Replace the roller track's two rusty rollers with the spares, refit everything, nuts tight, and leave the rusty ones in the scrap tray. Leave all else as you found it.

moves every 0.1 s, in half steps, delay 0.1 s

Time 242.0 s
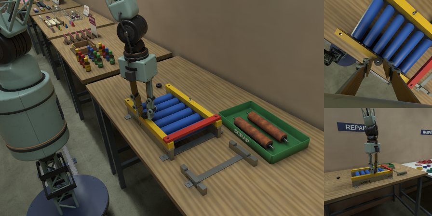C532 R468647484500600500592500461043e429452496

R500500500500422500500
R500500500500422500500
R500500500500422500500
R500500500500422500500
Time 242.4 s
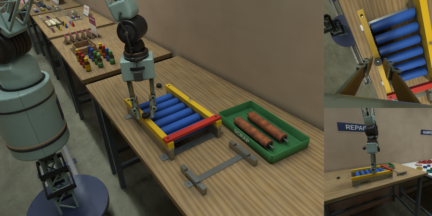C532 R468647484500600500599500512043e429452496

R500500500500422500500
R500500500500420500500
R500500500500422500500
R500500500500432500460
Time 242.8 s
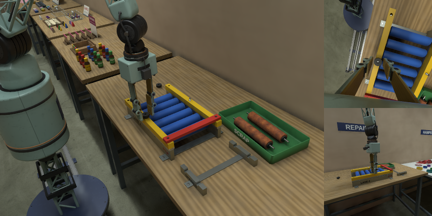C532 R468647484500600500574500567043e429452496

R500500500502460500460
R500500500502494500460
R500500498500538500500
R500500500500568500466
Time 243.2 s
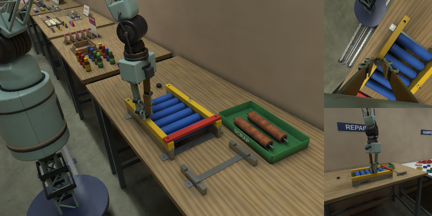C532 R468647484500600500560500580030e429452496

R500500500500578500500
R500500500500580500500
R500500500500580500500
R500500500500580500500
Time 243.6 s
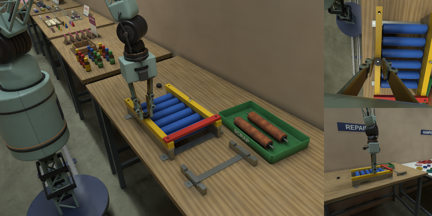C532 R468647484500600500595500532028e429452496

R500500500500580500500
R500500500500580500500
R500500500500578500500
R500500500500578500500
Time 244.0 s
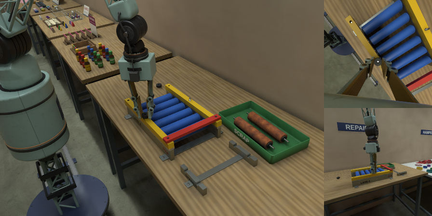C532 R468647484500600500596500472028e429452496

R500500500500580500500
R500500500500580500500
R500500500500578500500
R500500500500578500500
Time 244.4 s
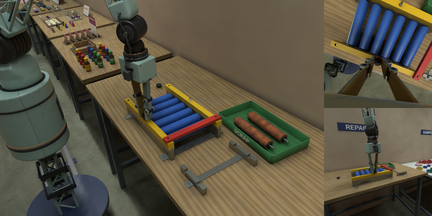C532 R468647484500600500563500422028e429452496

R500500500500580500500
R500500500500580500500
R500500500500580500500
R500500500500580500500
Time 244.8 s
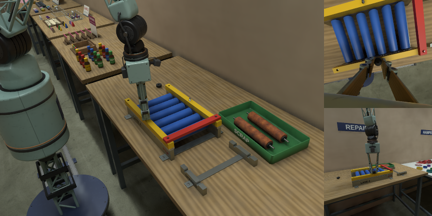C532 R468647483500600500507500400028e429452496

R500500500500580500500
R500500500500578500500
R500500500500578500500
R500500500500580500500
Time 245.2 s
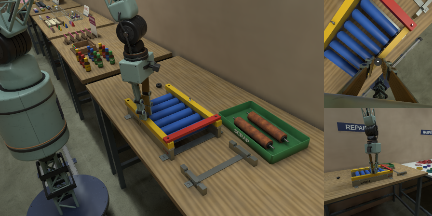C532 R468647483500600500449500414028e429452496

R500500500500580500500
R500500500500578500500
R500500500502578500500
R500500500502580500500
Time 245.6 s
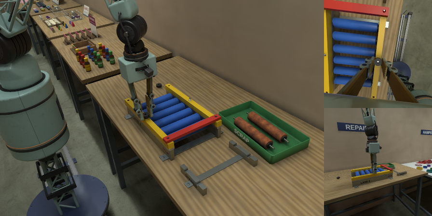C532 R468647483500600500409500458028e429452496

R500500500500580500500
R500500500500580500500
R500500500500580500500
R500500500500578500500
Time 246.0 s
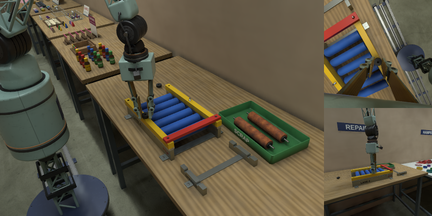C532 R468647483500600500402500519028e429452496

R500500500500578500500
R500500500500580500500
R500500500500580500500
R500500500500578500500
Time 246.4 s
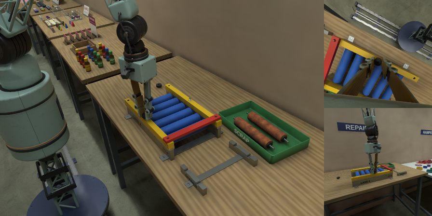C532 R468647483500600500430500572028e429452496

R500500500500578500500
R500500500500580500500
R500500500500580500500
R500500500500564500500
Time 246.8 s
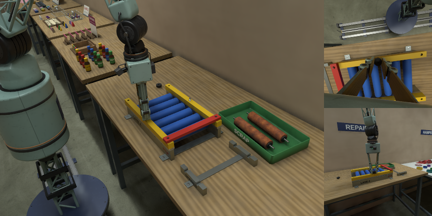C532 R468647483500600500484500599028e429452496

R500500500500532500500
hold
hold
R500500500500498500514
R500500500500490500500
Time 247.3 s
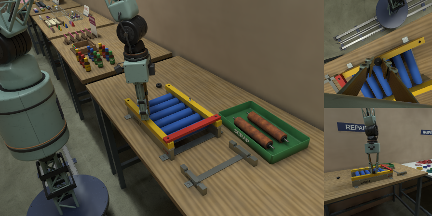C532 R468647483500600500505500600028e429452496

R500500500500462500500
R500500500500434500500
R500500500500422500500
R500500500500422500500
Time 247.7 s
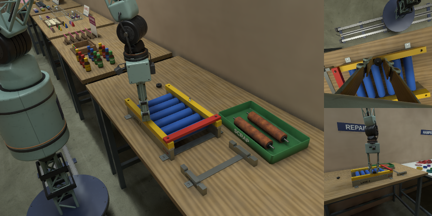C532 R468647483500600500478500598043e429452496

R500500500500422500500
R500500500500422500500
R500500500500422500500
R500500500500422500500
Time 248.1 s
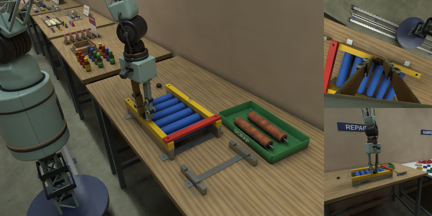C532 R468647484500600500427500568043e429452496

R500500500500420500500
R500500500500420500500
R500500500500422500500
R500500500500422500500
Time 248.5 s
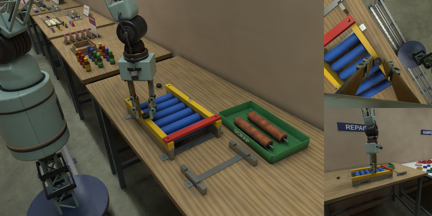C532 R468647484500600500401500514043e429452496

R500500500500422500500
R500500500500422500500
R500498500500422500500
R500498500500422500500
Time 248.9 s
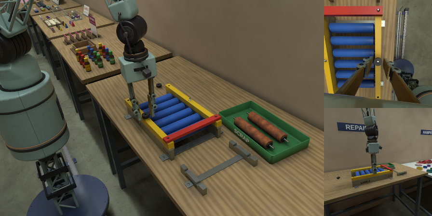C532 R468647484500600500411500455043e429452496

R500500500500422500500
R500502500500422500500
R500500500500422500500
R500500500500422500500
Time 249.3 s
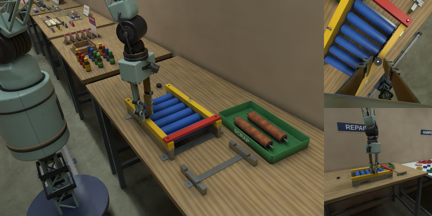C532 R468647484500600500452500412043e429452496

R500500500500422500500
R500500500500422500500
R500500500500422500500
R500500500500422500500
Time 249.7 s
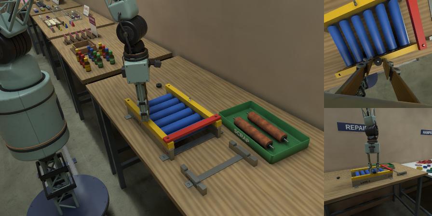C532 R468647484500600500517500401043e429452496

R500500500500420500500
R500500500500426500460
R502500500500454500460
R502500500500486500460
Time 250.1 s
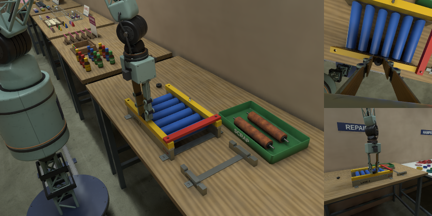C532 R468647484500600500564500423043e429452496

R500500500500530500500
R498500500500564500467
R498500500500578500500
R498500500500580500500
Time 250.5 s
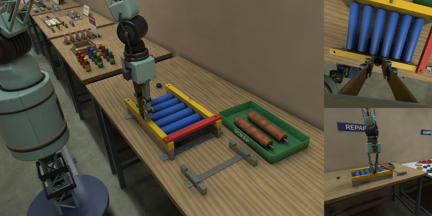C532 R468647484500600500550500413029e429452496

R498500500500580500500
R498500500500580500500
R498500500500580500500
R498500502500580500500
